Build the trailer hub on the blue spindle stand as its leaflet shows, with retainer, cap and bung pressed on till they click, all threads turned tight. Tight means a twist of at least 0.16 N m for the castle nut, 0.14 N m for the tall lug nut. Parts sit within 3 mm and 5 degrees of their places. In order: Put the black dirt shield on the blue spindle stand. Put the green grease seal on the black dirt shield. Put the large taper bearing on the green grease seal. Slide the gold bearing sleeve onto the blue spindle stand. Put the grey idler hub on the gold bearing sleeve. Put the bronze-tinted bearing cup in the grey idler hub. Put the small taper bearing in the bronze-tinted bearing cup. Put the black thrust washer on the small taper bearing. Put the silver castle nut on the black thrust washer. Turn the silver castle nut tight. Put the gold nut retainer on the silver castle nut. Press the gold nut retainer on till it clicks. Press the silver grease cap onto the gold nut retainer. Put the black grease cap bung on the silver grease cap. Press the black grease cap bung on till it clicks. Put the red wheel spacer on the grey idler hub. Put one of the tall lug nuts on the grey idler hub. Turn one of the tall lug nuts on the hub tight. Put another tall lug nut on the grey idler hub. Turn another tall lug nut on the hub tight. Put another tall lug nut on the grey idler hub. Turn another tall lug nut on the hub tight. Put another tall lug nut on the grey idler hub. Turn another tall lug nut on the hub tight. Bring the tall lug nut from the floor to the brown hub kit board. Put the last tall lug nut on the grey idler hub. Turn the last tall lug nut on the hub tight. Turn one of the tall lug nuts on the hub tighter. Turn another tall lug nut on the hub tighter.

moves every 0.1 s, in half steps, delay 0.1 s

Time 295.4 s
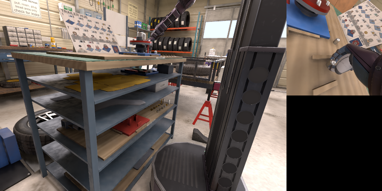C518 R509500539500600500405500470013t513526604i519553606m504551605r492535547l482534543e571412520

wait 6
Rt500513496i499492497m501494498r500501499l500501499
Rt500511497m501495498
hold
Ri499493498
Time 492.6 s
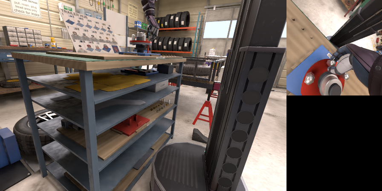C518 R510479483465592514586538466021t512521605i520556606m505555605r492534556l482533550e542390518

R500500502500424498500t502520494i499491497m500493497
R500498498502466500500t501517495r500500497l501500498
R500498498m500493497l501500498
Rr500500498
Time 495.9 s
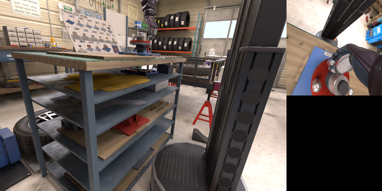C518 R510479483479593531552537423016t512525604i520554605m505553604r492534551l482533546e545391519

R503498497500490500500t501497500i500505500m500505500
R506498499500418500500
R506500501500384500500t501499500i500502500e476492489
R506500501500378500500t501500501i500497501m500498502r500500503l500500503
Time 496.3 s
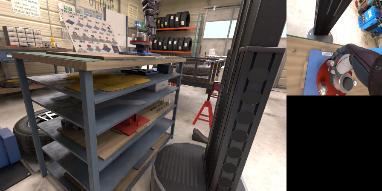C518 R510479483482593533544537419024t511521604i520558605m505557603r492534552l482533547e546392520

R503500503502380500500i500497501m500499502
R503498505502380500500t501500500i500496500m500498501e476486489
R501498504500382500500t501505499i500499499m500499500
Rt501511498i500496499m500497499r500500499l501500499
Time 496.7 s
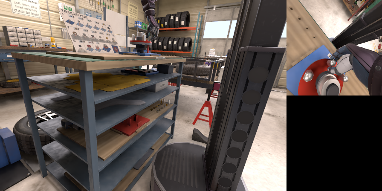C518 R510479483464593510589538475022t512521605i520556606m505556605r492534555l482533550e542390518

R501500496500510500500t501517495i499494498m500494497r500500497l501500498
R501500494502582500500t501517495i499491498m500493497
R500500492500616500500t502515495l500500498e520510511
R500500492500622500500t503514496r500500498l500500498e522508511
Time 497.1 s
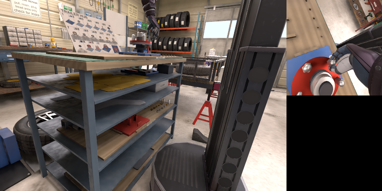C518 R510479483463593507591538483015t512527604i520555605m505554604r492534553l482533548e541390517

R498498491500622500500t504515495r500500498e526506514
R498498491500622500500t502508498i499496499m500497499r500500499e528508514
R495498493500622502500t500501500i500501500m500501500r500500501l500500501e528506514
R499498494500574502500t499498500i500502500m500503500
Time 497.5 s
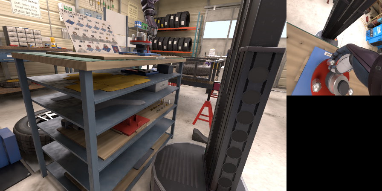C518 R510479483479593531552538423015t512526604i520554605m505553604r492533551l482533546e545392519

R503500497500490502500t500497500i500504500m500505500
R507500497500418500500t501494500i500506500m500506501r500500501l500500501
R506498501500384500500t502494500r500500502l500500501
R505498503500380500500t502501500i499496500m500497501r500500503l500500502e476490489
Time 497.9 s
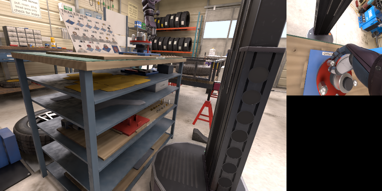C518 R510479483482593533544538419024t511521604i520558605m505558604r492533552l482533548e546392520

R505500505500378500500t501502500i499496500m500496501
R503500505502380500500t501501500i500495500m500496500
R502498502502380500500t501504500i500499500m500499500
R500498502502404500500t501510498i500497499m500497498r500501499l500500499e483486492
